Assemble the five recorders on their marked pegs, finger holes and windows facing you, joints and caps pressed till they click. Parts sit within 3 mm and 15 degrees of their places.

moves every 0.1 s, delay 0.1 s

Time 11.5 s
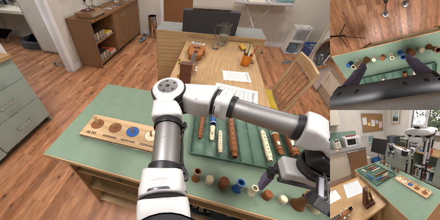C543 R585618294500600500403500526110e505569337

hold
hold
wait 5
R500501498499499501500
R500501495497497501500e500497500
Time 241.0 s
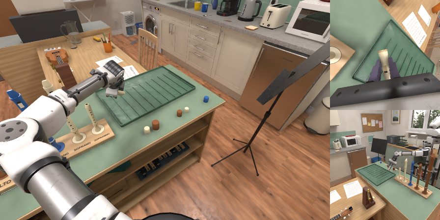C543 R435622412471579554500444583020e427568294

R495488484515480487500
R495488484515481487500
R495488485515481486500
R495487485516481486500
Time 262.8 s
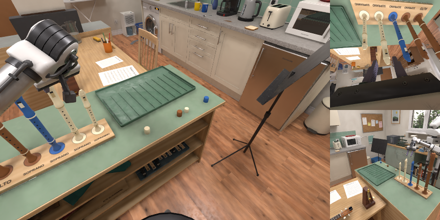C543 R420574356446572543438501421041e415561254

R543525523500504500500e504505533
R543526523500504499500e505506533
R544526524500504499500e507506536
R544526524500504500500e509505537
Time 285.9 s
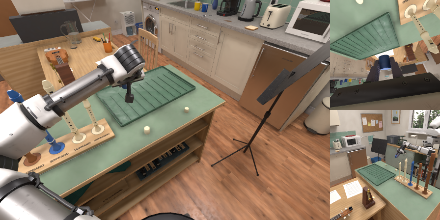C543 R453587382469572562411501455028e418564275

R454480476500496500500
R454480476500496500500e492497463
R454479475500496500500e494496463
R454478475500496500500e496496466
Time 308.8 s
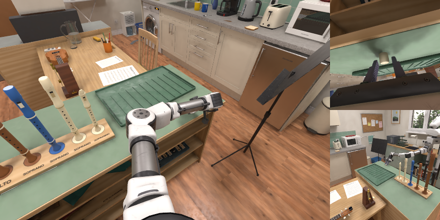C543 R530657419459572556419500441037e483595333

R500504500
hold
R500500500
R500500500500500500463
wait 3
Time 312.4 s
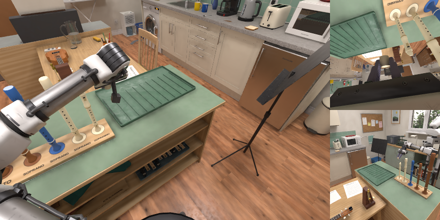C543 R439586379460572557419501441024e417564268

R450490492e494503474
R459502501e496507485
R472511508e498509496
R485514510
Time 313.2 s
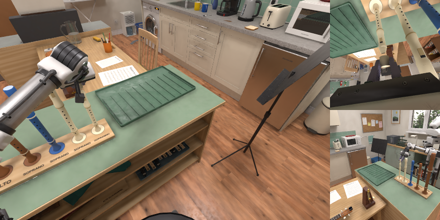C543 R417587379459572557419501441024e415568263

hold
hold
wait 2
R500502500
R500505499499500499500
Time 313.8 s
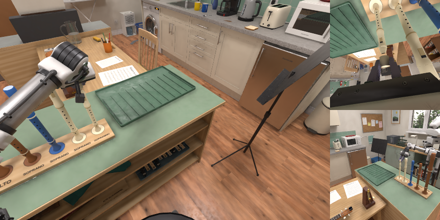C543 R417588379459572557419501441024e415569263

R500506499
R500506500500500500500
R499506501
R499506501
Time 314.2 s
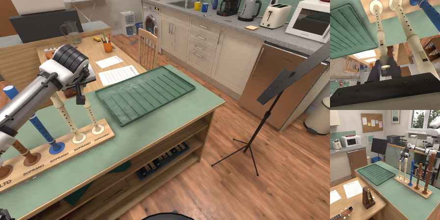C543 R417590379460572556419501441024e415570263

R499506501
R499505501
R500503501
R500501501
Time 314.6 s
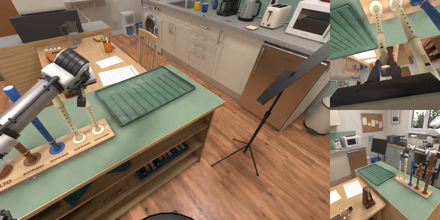C543 R417592379460572556419501441024e415571263

hold
hold
R500504500
R500508500
R499510501e500502500
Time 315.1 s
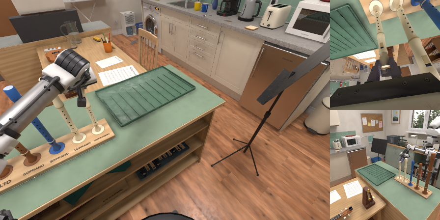C543 R417593380460572556419501441024e415572263

R499510502499500499500
R499510501
R499511501
R499511501
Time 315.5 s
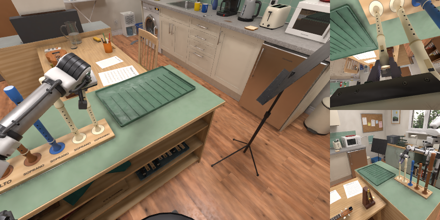C543 R416595380459572557419501441024e414573263

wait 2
R500506500
R501502499499500499515
R501501500
hold
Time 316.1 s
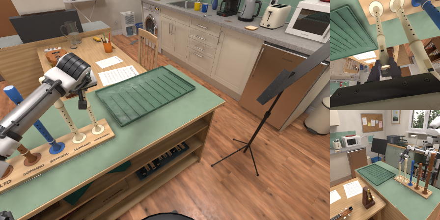C543 R417595380460572556419501441024e414573262

hold
R500500499500500500500
hold
hold
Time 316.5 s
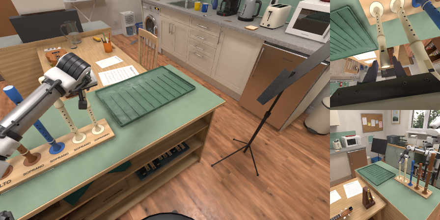C543 R417595380460572556419501441039e414573262

hold
R504494495
R508486489
R513477482e499485488
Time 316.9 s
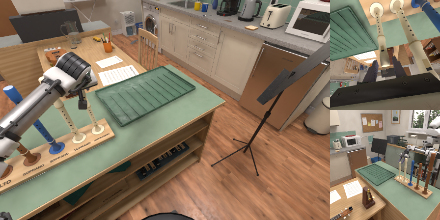C543 R419592377460572556419501441039e414572261

R517471476
R521469470
R523469466
R522474469e501484484
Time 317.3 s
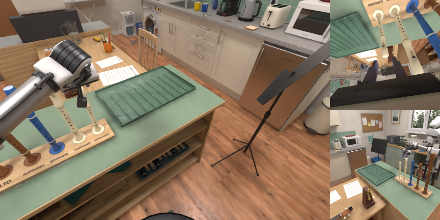C543 R427580365460572557419501441039e414565254

R518481475e501486486
R512489483
R508494490
R504497495
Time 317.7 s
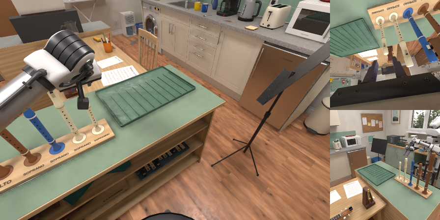C543 R433574357460572557419501441039e415561250

hold
R500500499
hold
R500500500
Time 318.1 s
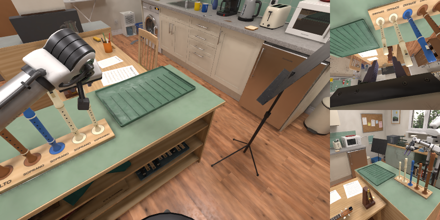C543 R434574357460572556419501441039e415561250

hold
hold
hold
hold
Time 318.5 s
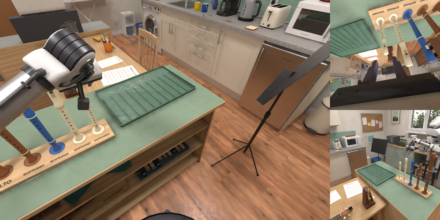C543 R434574357460572556419501441039e415561250

hold
hold
hold
hold
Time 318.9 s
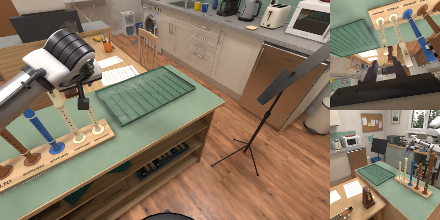C543 R434574357460572556419501441039e415561250

done
